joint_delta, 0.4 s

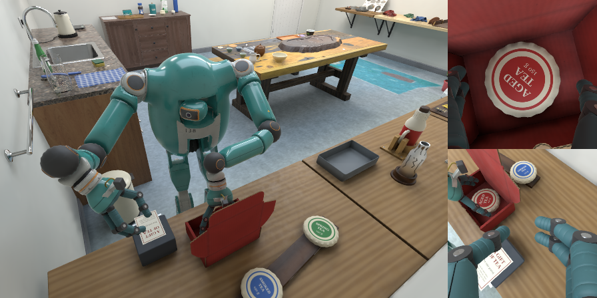R joints 60 45 6 78 73 -101 50, 600 -291 258, 35 57 -74, 86 -51 1, 32, tips 0 -25 145, 12 24 146, -12 24 146. L joints 76 17 -61 80 -142 87 -25, 559 -43 52, 45 0 -89, -11 -99 -5, 126, tips 0 80 143, 12 -79 144, -12 -79 144. Torso joints 470. Base. Camera 1027 -243 797, -73 30 -62, 36 93 2

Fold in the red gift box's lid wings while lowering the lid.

R500500500500500500500501t500500500i500500500m500500500 L504502503504504506500500t500496501i500502501m500503502 B500500500
